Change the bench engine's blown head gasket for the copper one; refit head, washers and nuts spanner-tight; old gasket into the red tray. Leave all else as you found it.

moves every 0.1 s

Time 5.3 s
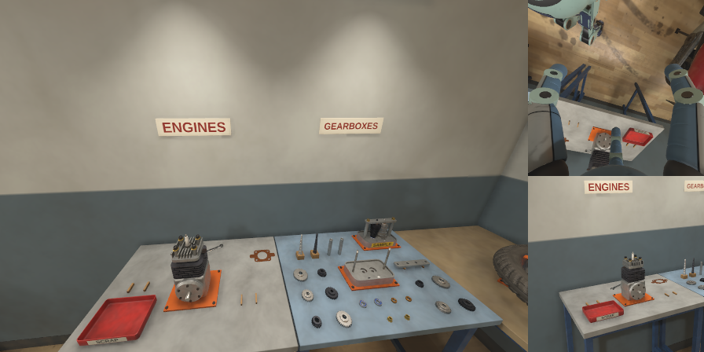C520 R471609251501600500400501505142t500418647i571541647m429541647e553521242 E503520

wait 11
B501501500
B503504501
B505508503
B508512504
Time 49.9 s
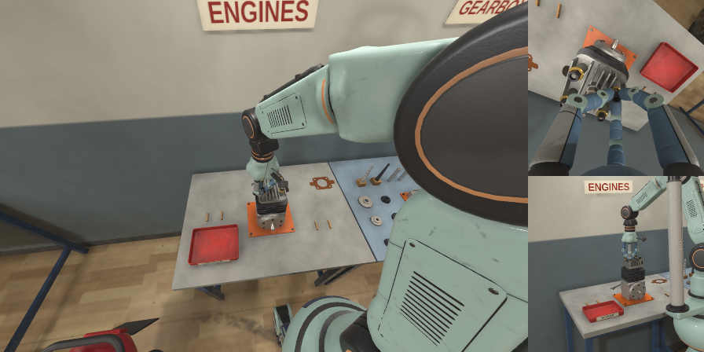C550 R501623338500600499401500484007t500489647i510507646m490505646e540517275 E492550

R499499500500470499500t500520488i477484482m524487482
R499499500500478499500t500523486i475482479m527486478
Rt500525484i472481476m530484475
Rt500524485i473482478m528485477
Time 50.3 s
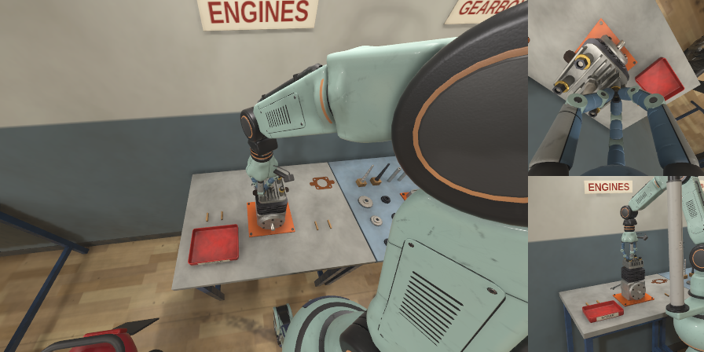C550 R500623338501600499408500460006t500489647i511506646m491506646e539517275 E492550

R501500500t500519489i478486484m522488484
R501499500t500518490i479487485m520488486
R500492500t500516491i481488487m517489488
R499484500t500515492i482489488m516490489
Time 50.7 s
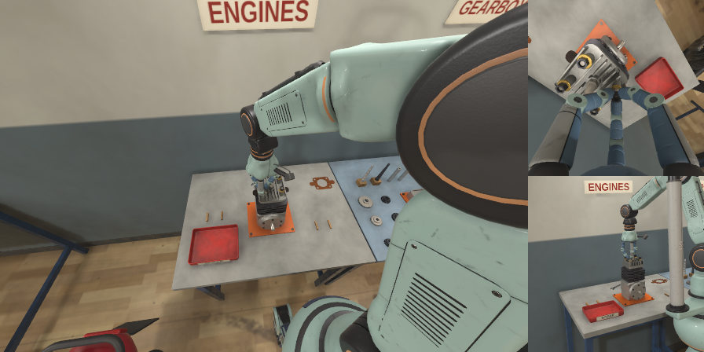C550 R500621338501600499408500460007t500489647i511506646m491506646e540517274 E492550

R499475497t500514493i483490490m515491490
R498470492t500513493i484490490m514491490
R493478476m514491491
R487492462t500513494i485491491m513492492
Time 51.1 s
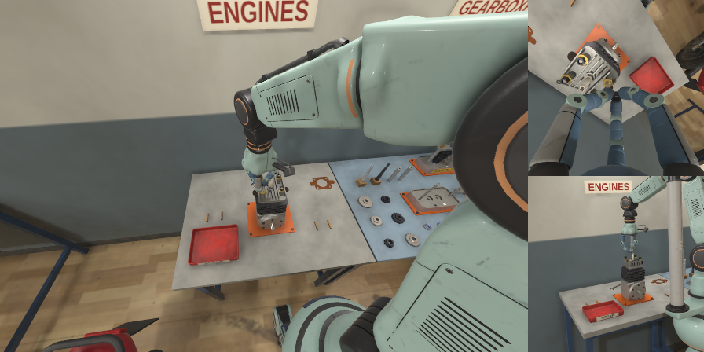C550 R498611331501600499408501460007t500488647i511506647m491506646e543514267 E492550

R486513458t500512494
R487532463500500501500t500514493i484490490m515491491
R490544471t500515492i482489488m516490489
R493548477t500517491i481488487m518489488
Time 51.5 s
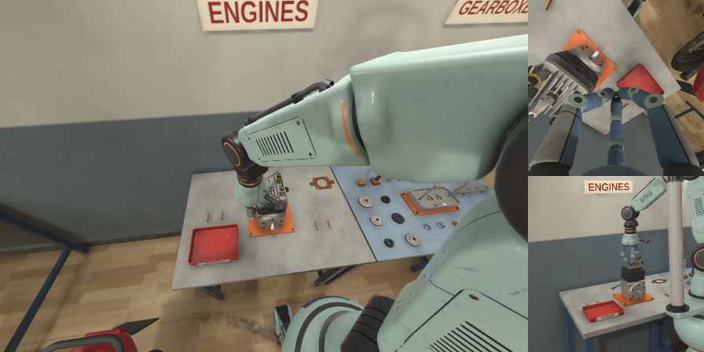C550 R493625316501600500408500460007t500488647i511506647m491506646e543513264 E492550

R494552481
R494552483t500516491
R495553484
R496552486
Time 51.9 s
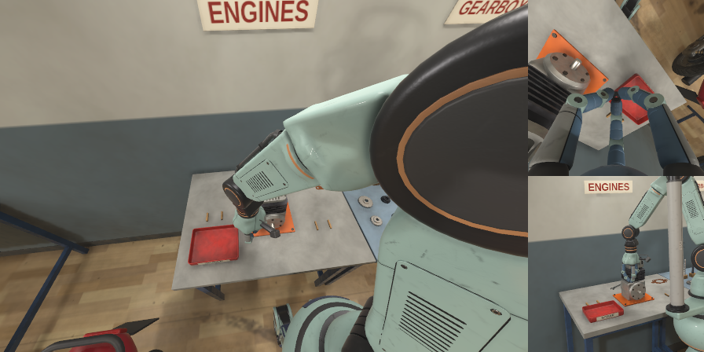C550 R491648309501600499408501460007t500489647i511506647m491506646e534517272 E492550

R496552488
R497551491
R498546494
R499542496
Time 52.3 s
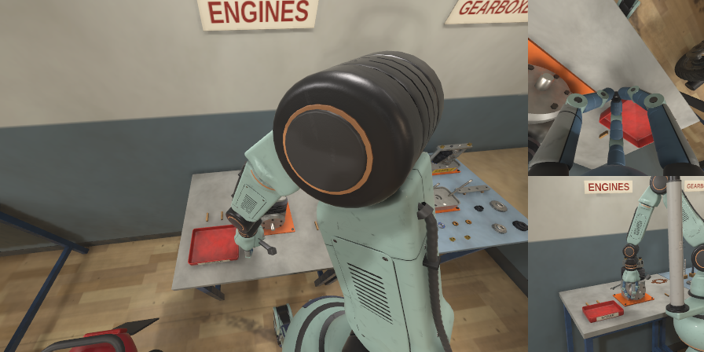C550 R490669306501600499408501460007t500489647i511506647m491506646e520526284 E492550

R500537499
R500532500
R500526500500499501500
R500521499t500514493i483490489m515490490
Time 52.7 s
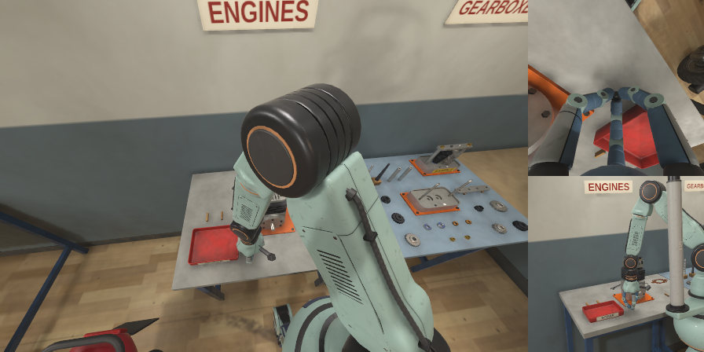C550 R490682306501600499408500460007t500489647i511506647m491506646e512536292 E492550

R500516500500500500500t500511494i486492491m512492492
R500511500
R500506500
Ri487491492
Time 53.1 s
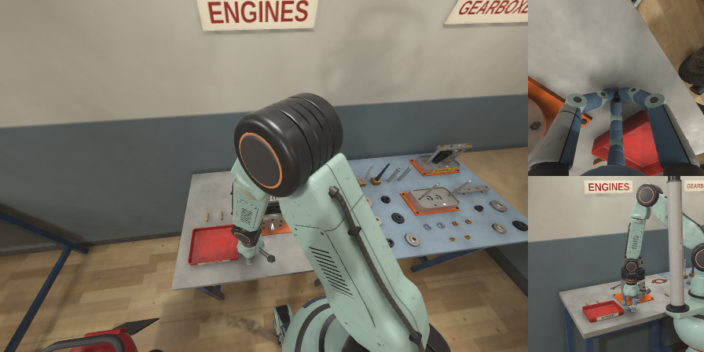C550 R490686306501600500408500460007t500489646i511507646m491506646e509540295 E492550

Rt500512494i485490491m514491491
Rt500514493i483489489m516490489
Rt500499498i499499498m500500498
Rt500495499i504502500m496502500
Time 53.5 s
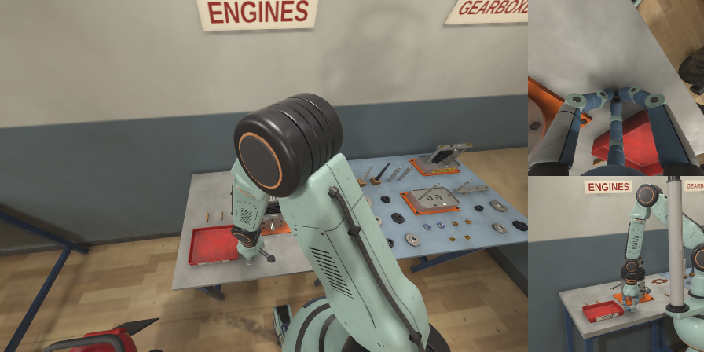C550 R490687306501600500408500460009t500488646i511507646m490507646e509540295 E492550

Rt500495499m496502500
Rt500494499i504503500m496503500
Rt500493500i505503501
Rt500492501i506504501m495504500
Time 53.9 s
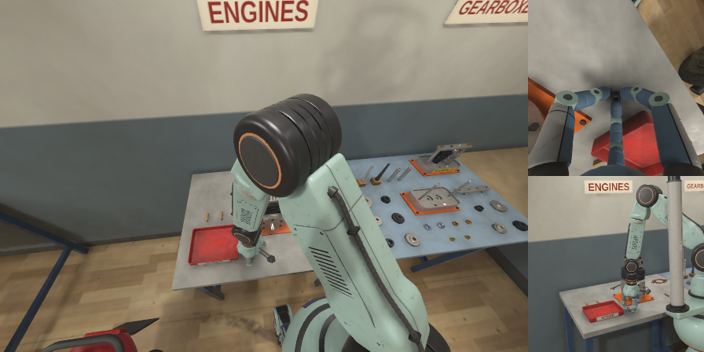C550 R490687306501600500408500460018t500481644i514508645m487508645e509540295 E492550

hold
Rt500502502i502501502m498501502
Rt500504502i499499501
Rt500504502i496497500m501498501
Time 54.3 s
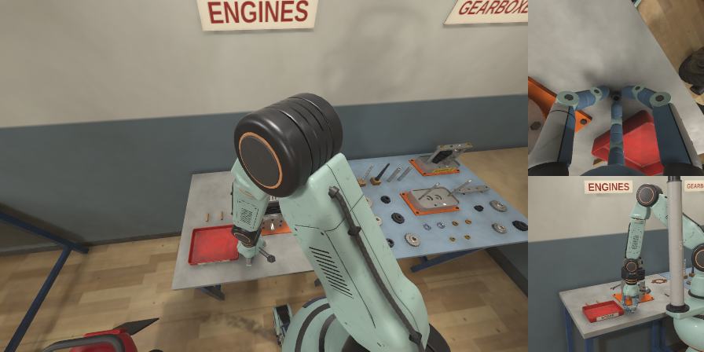C550 R490686306501600500408501460022t500480646i515509646m484510646e509540295 E492550

Rt500505502i498498501m501498501
Rt500505501i500500501
Rt500505499m500501500
R499502499t500504497i502501500m500501499
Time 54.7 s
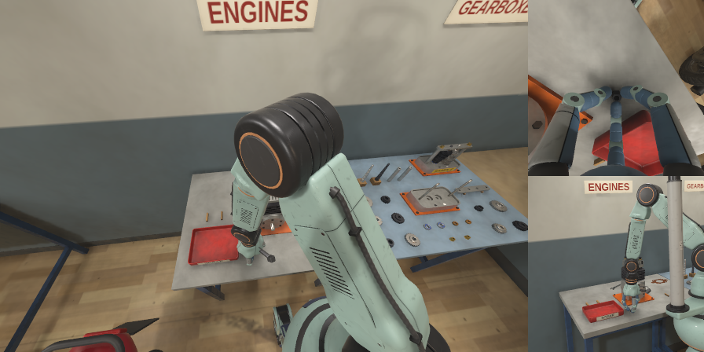C550 R490686306501600500408501460017t500485647i514508647m485509647e509540294 E492550

R499493500t500498498
R500480500t500495499i502502500
R501467500500502500500t500496500i501501500m499500500
R501459500500505500500t500498501
